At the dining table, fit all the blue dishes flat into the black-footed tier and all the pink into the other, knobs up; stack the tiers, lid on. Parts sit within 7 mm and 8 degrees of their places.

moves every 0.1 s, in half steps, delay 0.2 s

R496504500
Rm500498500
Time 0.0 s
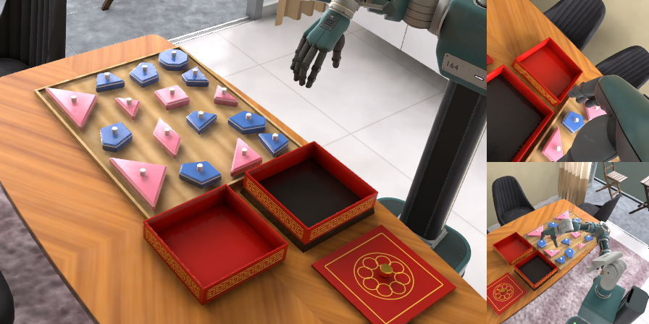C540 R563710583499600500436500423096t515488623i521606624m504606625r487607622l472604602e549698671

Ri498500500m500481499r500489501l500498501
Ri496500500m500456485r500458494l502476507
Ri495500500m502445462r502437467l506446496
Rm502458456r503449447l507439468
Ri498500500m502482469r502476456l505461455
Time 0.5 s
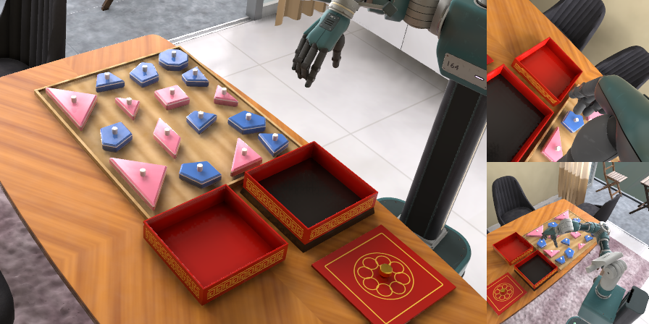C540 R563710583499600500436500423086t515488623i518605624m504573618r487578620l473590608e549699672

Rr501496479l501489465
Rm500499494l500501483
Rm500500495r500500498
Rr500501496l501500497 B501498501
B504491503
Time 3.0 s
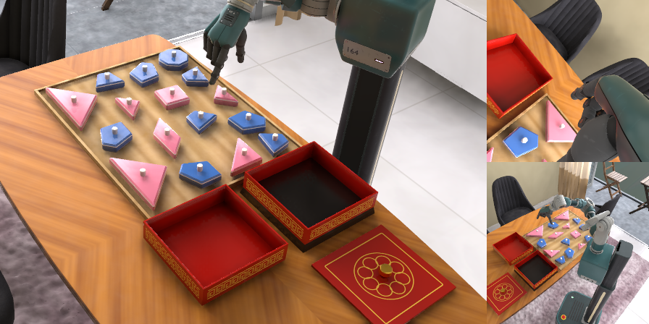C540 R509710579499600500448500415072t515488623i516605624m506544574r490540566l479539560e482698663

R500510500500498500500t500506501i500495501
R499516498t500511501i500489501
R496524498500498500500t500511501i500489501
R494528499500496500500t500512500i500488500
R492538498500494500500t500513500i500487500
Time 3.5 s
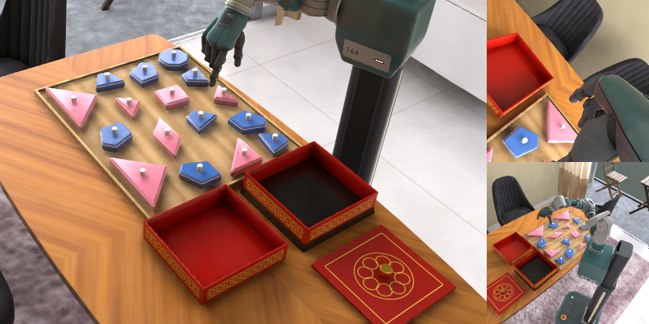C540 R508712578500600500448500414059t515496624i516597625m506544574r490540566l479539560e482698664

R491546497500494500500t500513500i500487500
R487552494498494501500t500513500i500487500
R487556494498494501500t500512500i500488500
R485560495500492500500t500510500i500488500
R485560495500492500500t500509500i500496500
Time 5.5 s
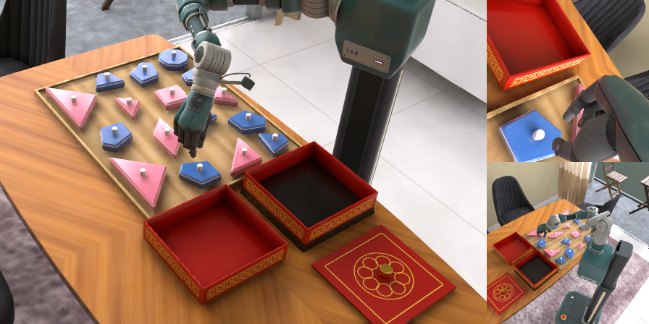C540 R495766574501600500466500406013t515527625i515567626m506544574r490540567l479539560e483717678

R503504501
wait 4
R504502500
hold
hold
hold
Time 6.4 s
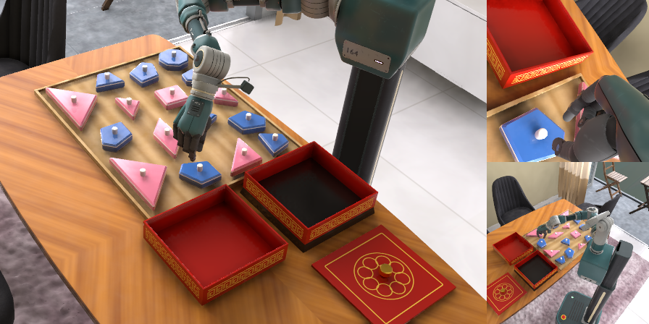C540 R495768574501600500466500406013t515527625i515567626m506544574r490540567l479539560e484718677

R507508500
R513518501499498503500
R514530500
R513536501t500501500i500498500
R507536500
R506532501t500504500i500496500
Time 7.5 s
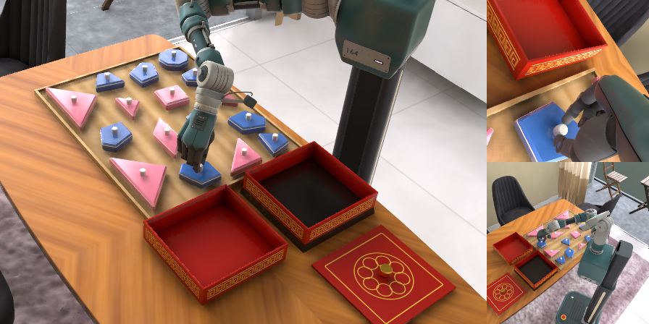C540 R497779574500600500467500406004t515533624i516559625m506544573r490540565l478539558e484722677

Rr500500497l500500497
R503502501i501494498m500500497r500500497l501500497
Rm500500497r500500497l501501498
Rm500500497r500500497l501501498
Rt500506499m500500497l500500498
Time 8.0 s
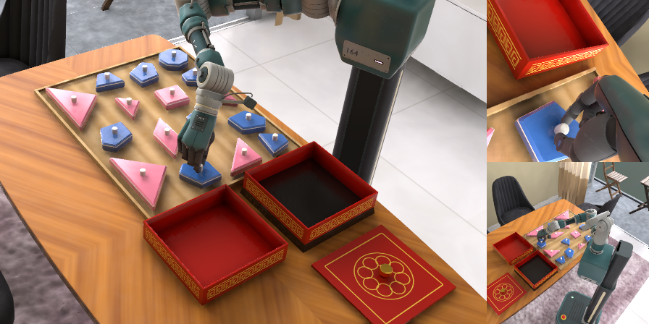C540 R497779574500600500467500406003t515533623i516559625m506544569r490540562l479540555e484722677

Rm500500497r500500497l500500498
hold
R502498499500502500500m500500497r500501498l500501498
R500494500
R502482499500502500500
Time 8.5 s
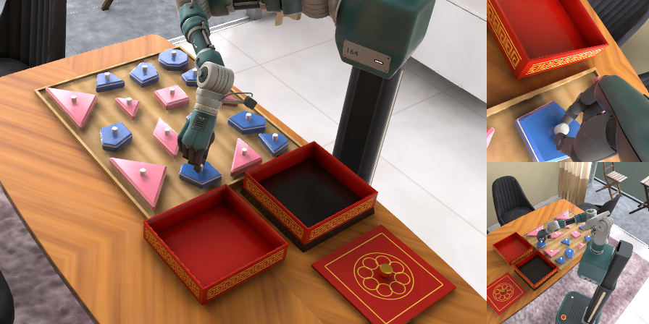C540 R497779574500600500467500406003t515533624i516559625m506544565r490540558l479540553e484722677

R503466501t501507498m500501499r499501499l500501499
R507444500e496472500
R516428499
R541430493r500501499
R568444487
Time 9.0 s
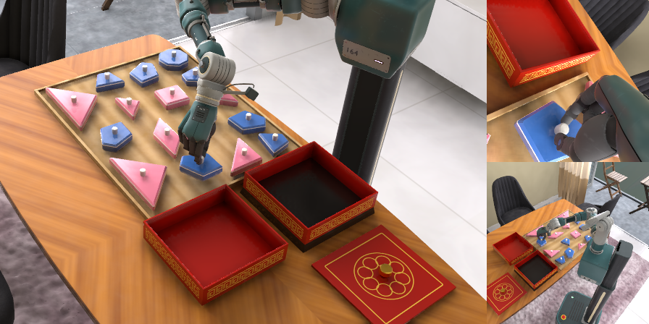C540 R498768573500600500466500406003t515533624i516559625m506545563r490541557l478542551e483718676

R593466483
R608484480
R613496480e506512420
R615500478e510512413
R615500478e518514405
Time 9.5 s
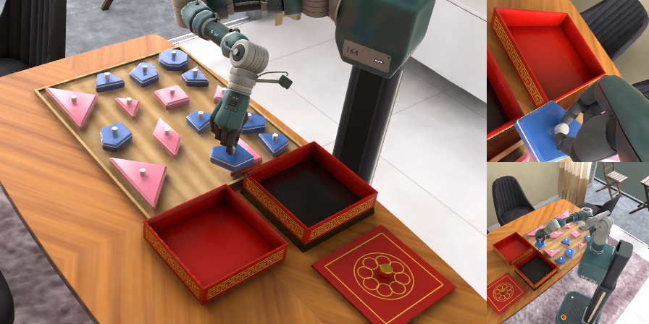C540 R519760570500600500466500406003t515533624i516559625m506545563r490542556l478542551e483719665

R615500478e526518400
R616502480e536514393
R616502480e543512394
R615500478e553510394
R614500481e563512398
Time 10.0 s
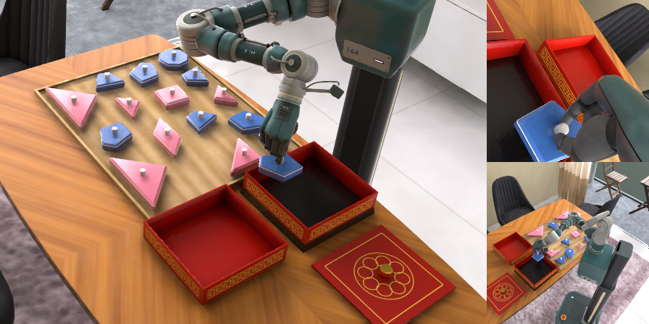C540 R548760564499600500466500406003t515533624i516559625m506545563r490542556l478542551e490724639

R614500481e574510400
R614502481e580506406
R607502481499500498500e576494418
R593504485e564468430
R567508490e543454449
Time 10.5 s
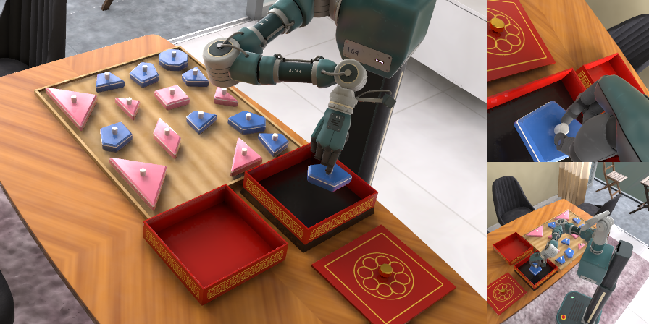C540 R577759558499600500466500406003t515533624i516559625m506545563r490542556l478542551e508728612

R543510493e524458468
R519508497e512474485
R506504498
hold
hold
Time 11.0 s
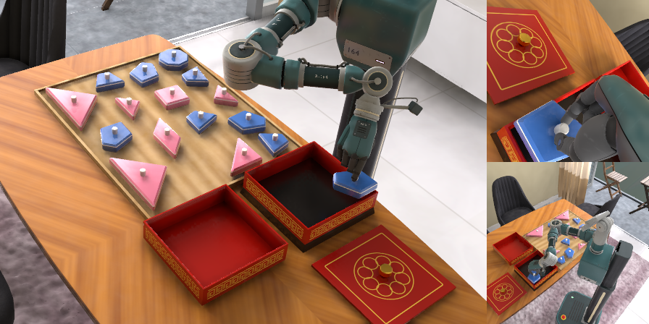C540 R590761556500600500466500406003t515533624i516559625m506545563r490542556l478542551e518720600

hold
hold
R500502504500502500500
R500506507501504502500
R499512506501504502500
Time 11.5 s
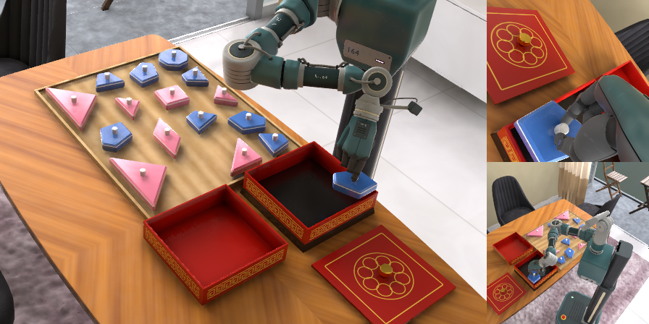C540 R590761556500600500465500406003t515533624i516559625m506545563r490542556l478542551e518721601

R500520504501504502500t502507498r500501500
R499530503
R501538502
R501540502
R503540501
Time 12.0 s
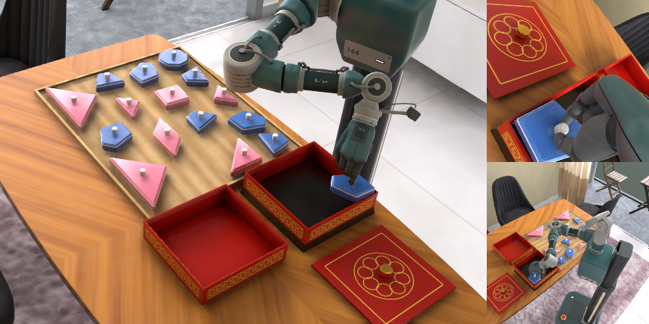C540 R589767557499600501463500407003t516534624i516559625m506545563r490543556l478542551e519724601

R501536502
R501528502
R500520500
R502516499e497496499
hold
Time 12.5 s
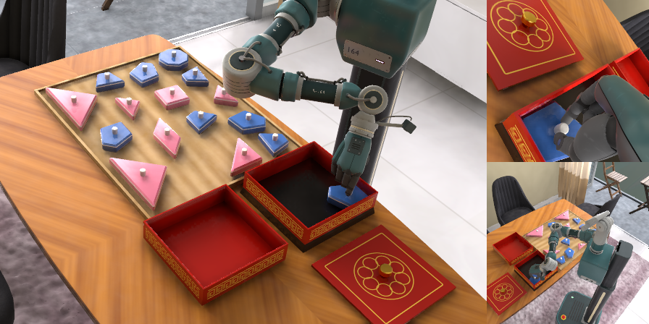C540 R589775558499600501463501407003t516534624i516559625m506545563r490543556l478542551e519728602

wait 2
Rt500503499i500497499
Rt500501500i500500501
Rt500499500i500501500
Rt500498500i500502500
Ri500502499
hold
Ri500501500
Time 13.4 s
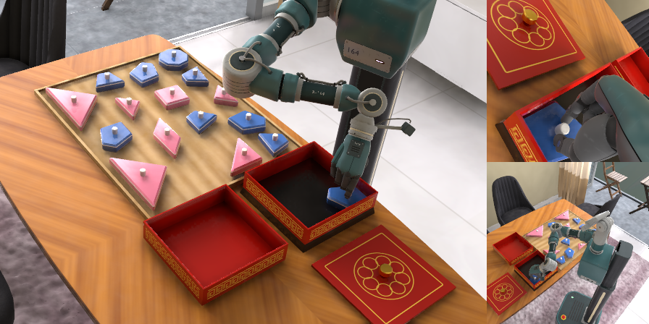C540 R589776557499600501463500407007t515531624i516561625m506545563r490543556l478542551e519728602

Rt500499500i499502500m500500502r500498502l500499501
R503494501t500498501i499502501m500499507r500499504l500500503
R503482501i499502501m500499505r500497505l500499504
R501466502t500497501i500503501m500498505r500499506l501498506
R498456504t500498500m500498504
R483458506500494500500t500498500i500502500r500501503l500499502
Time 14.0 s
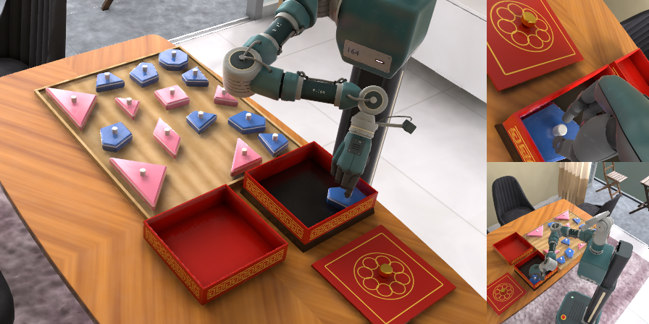C540 R589773557500600501463500407010t515529625i515564625m507544568r490540561l478541554e519727602

R461470513500486500500m500500502r500500502l500500502
R437484524500478500500m500501502r500500502e424470559
R419494533500470500500e404470588
R408500542500466500500e399472613
R407502548500464500500m500501501e405474630
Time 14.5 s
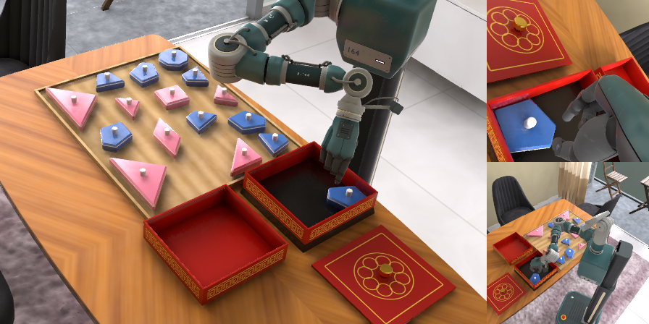C540 R577765562499600501477500403013t515527625i515567626m507542573r490540566l478539559e504720613

R413502554500464500500m500501501e417476641
R418502558500464500500e432472649
R424502563500464500500e451468648
R429502567500462500500
R434504571500462500500
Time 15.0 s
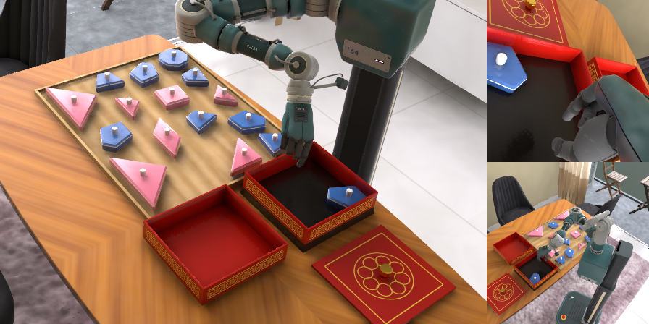C540 R556765575500600500507500400013t515527625i515567626m507543574r490540566l479540559e487716642

R439502575500462500500
R445502581500464500500
R451502586503464501500
R459504591503462501500
R462504593501460502500
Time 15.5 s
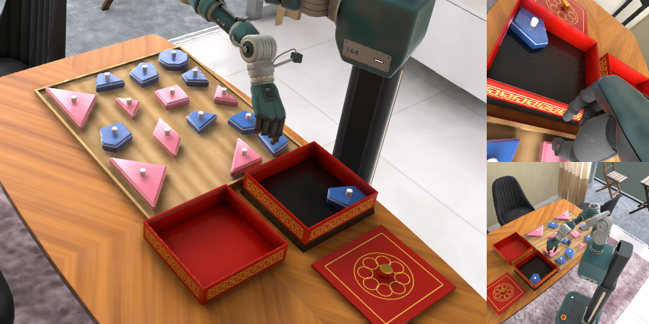C540 R538765597500600500542500409013t515527625i515567626m507543574r490540566l479540559e484708688

R469504599500462500500
R473502603502462499500
R481508600503464501500
R487518587503470501500
R493526566503478501500
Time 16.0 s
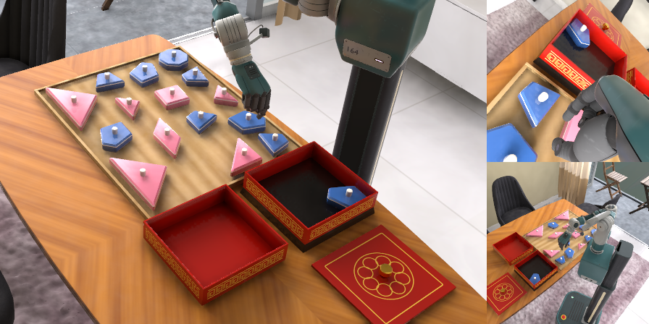C540 R530765620500600499567499426013t515527625i515567626m507543574r490540566l479540559e494704712

R496532538503486501500e518502524
R500526514
R502514503
R503506501
hold
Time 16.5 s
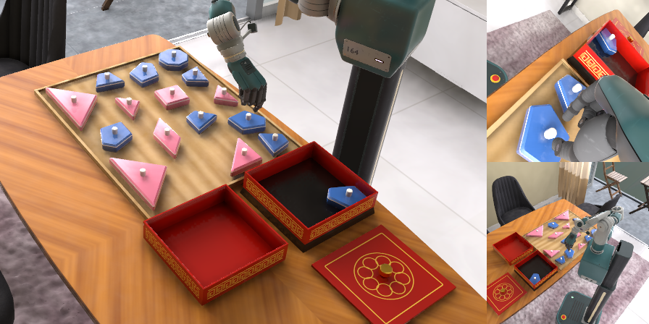C540 R529771632500600499577500436013t515527625i515567626m507543574r490540566l479540559e502703723

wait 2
R502508499
R502514496
R502522496
R502528496t500502500i500499500
R502528499t500501500i500498500
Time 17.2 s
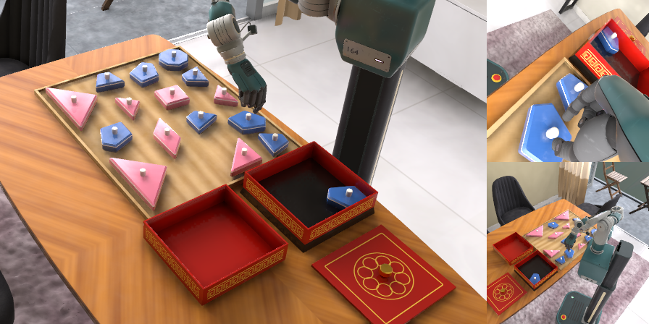C540 R529772631500600500577500436013t515527625i515567626m507543574r490540566l479540559e500703721

R502524499t500503500i500497500
R503518501t500503499i500497499
R503512501t500508498i500493498m500500498r500500498l500500499
R502506499t500501500i500498500m499500500r499500500l500499500
R502504499t500503499i500496499m500500499r500500499
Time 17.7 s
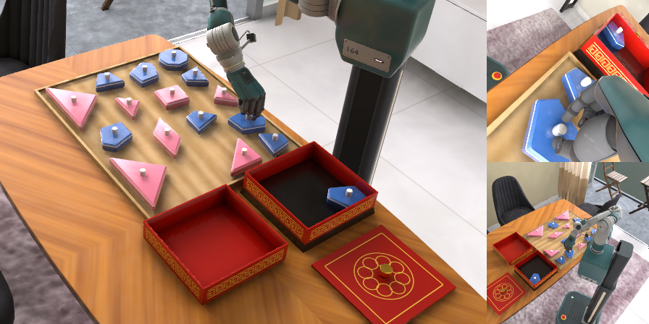C540 R529778631500600500577500436009t515530624i515564625m507543574r490540566l479540559e499703719

Rt501505499i501494499m500500497r500500497l501500497
Rt500505499i500495499l501501497
Rt501506499i501495499m500500497r500500497
Rm500500497r500500497l501501498
Rt501507498i501494498m500500497l500500498
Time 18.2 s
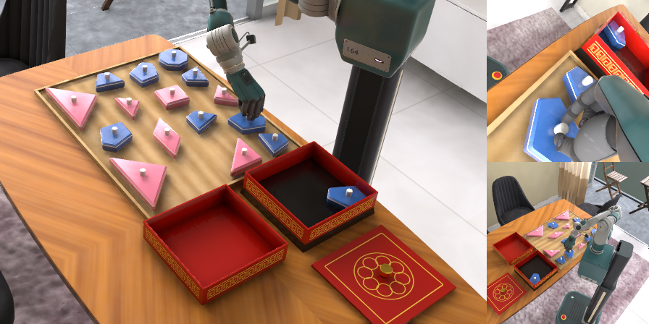C540 R529779631500600500577500436003t515533624i516559625m507544570r490540563l479539557e499703719

Rt500507498m500500497r500500497l500500498
Rm500500497r500501497l500500498
Rm500500497l500501498
Rm500500497r500501498l500501498
R504500500503498501500
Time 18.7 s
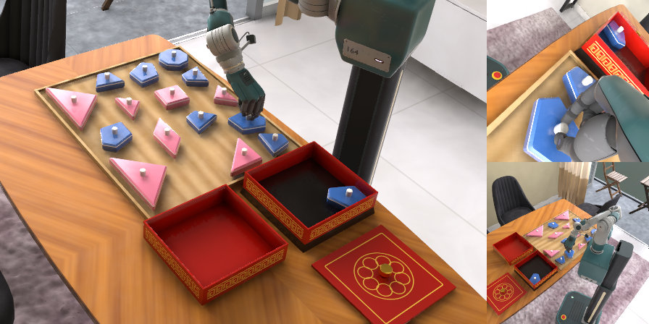C540 R529779631500600500577500436002t515534624i516559625m507544566r490540559l479540554e499703719

R504494500m500501498r500501499l500501499
R503482498
R503468498
R504446495r499501499
R506430487
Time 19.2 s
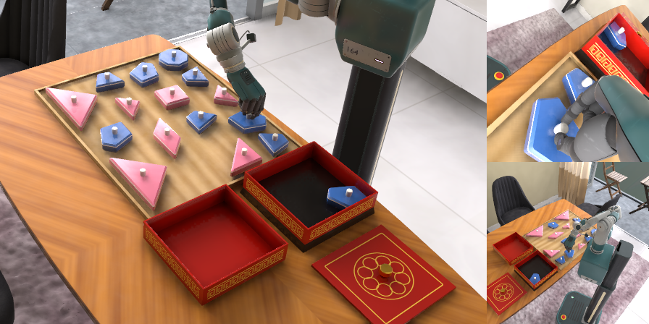C540 R529777631500600501577501437003t515534624i516559625m507545563r490542557l478542551e499703719

R510432460500502500500
R516448433499504498500
R521470408
R523488392500504500500
R525498387500504500500
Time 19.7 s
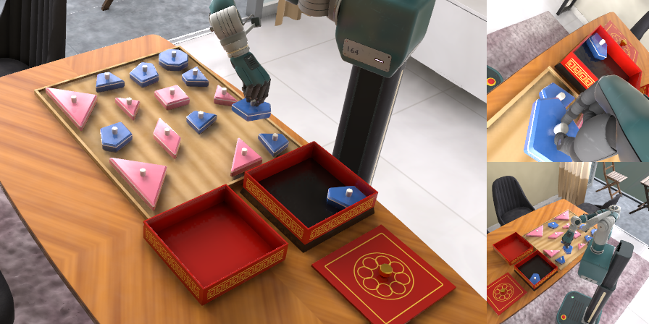C540 R530762624500600501576500436003t515534624i516559625m507545562r490543556l478542551e496704715

R526500388500504500500e459504374
R527500390498504501500e471498378
R527500390498506501500e482498380
R524502389e492498381
R522502391497504499500
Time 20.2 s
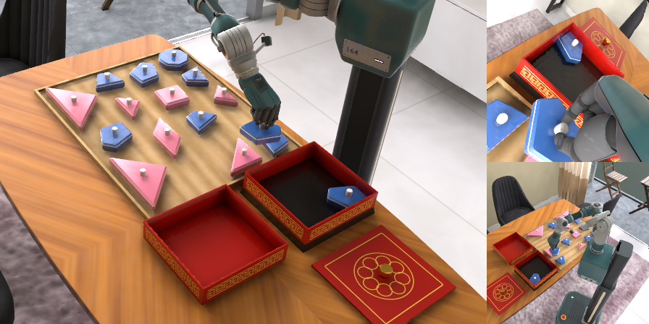C540 R536760595500600501575501433003t515534624i516559625m507545562r490543556l478542551e483706682

R523502399497504499500
R521504410498504501500
R515510435t502507498
R510514460498502501500
R505510485
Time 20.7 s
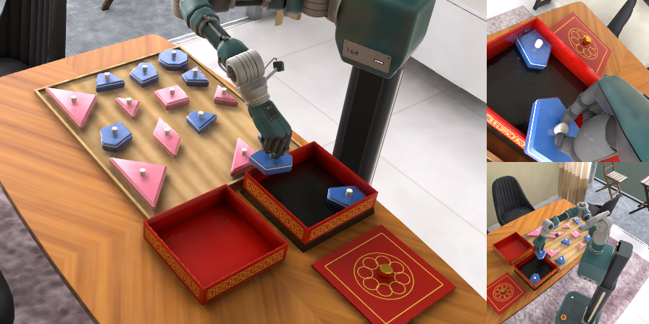C540 R542760565500600502572501431003t515534624i516559625m507545562r490543556l478542551e484707650

R502504496
hold
hold
R501502502498502501500
R499506503
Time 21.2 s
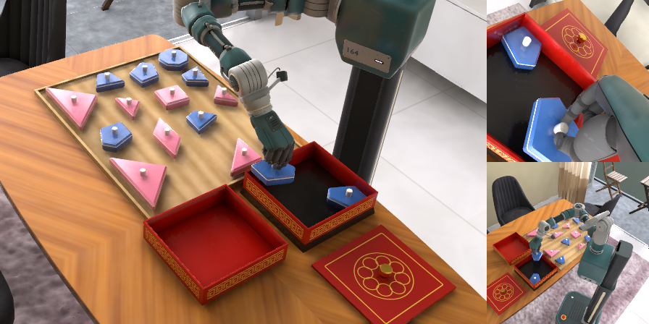C540 R542762562500600501571501430003t516534624i516559625m507545562r490543556l478542551e484708648

R499512503
R499518503498500501500
R501526502
R503534501
R503538501e502508496
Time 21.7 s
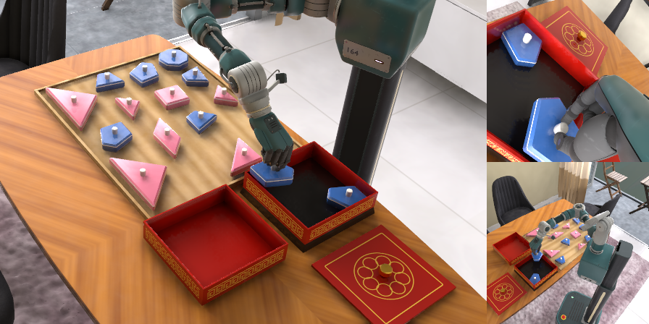C540 R542765562500600500571500429003t516534624i516559625m507545562r490543556l478542551e484710649

R503538501e500504500
R503532501
R503528501
R503520501
R503514501
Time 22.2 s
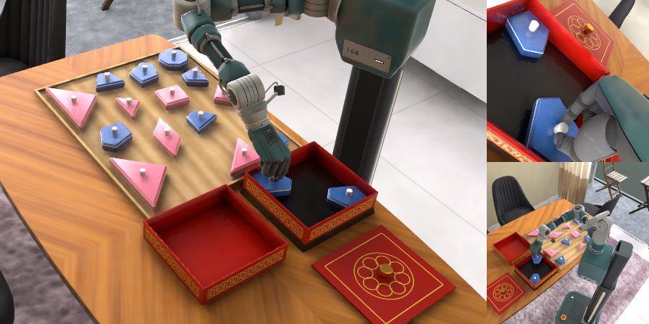C540 R542774562500600500571500429003t516534624i516559625m507545562r490543556l478542551e485713648

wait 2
Rt500505499i501495499
Rt500502500i500498500
Rt500499500i500501500
Rt500499500i500501500
Rt500498500i500502500
hold
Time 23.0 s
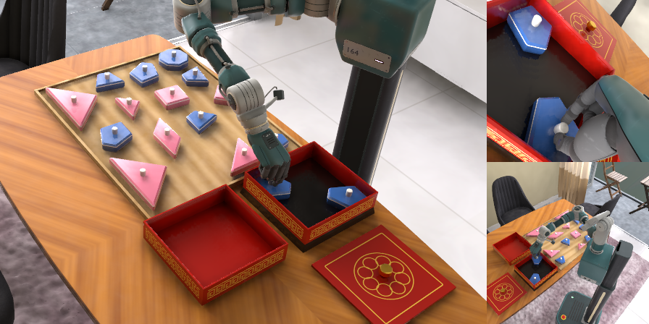C540 R542776562500600499571500429004t516533624i516560625m507545562r490543556l478542551e485713648

hold
Rt500498500i500502500m500499503r500499502l500499502
Rt500498500m500499504r500499504l501498503
Ri499503500m500499508r501497505l501497504
Rt499498500m500500505r500499506l501499504
R503486501t500499500l500500503
